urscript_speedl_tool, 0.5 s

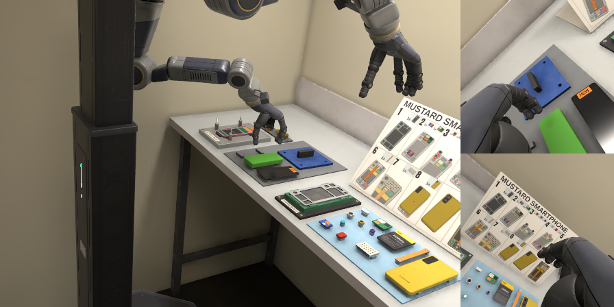R 360 298 1038, 0 100 0, 86 0 52, 96, tips 15 -12 123, 21 106 124, 4 106 125, -13 107 122, -28 104 102. L 175 597 1414, -1 100 0, -90 -1 -44, 64, tips 15 -7 125, 24 -86 126, 7 -87 126, -10 -40 66, -22 -39 59. Base. Camera 679, 4 42 91, 99 -10 0

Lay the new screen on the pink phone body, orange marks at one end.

speedl(in_tool([0.000, 0.000, 0.000, 0.00, 0.00, 0.00]), a=5) # right
rq_move(0) # right
set_thumb([0.000, 0.000, 0.000]) # right
set_index([0.000, 0.000, 0.000]) # right
set_middle([0.000, 0.000, 0.000]) # right
set_ring([0.000, 0.000, 0.000]) # right
set_little([0.000, 0.000, 0.000]) # right
speedl(in_tool([0.149, -0.005, 0.020, -0.01, 0.00, 1.88]), a=5) # left
rq_move(86) # left
set_thumb([0.000, 0.000, 0.000]) # left
set_index([0.000, 0.000, 0.000]) # left
set_middle([0.000, 0.000, 0.000]) # left
set_ring([0.000, 0.000, 0.000]) # left
set_little([0.000, 0.001, 0.002]) # left
set_base([0.000, 0.000, 0.000])
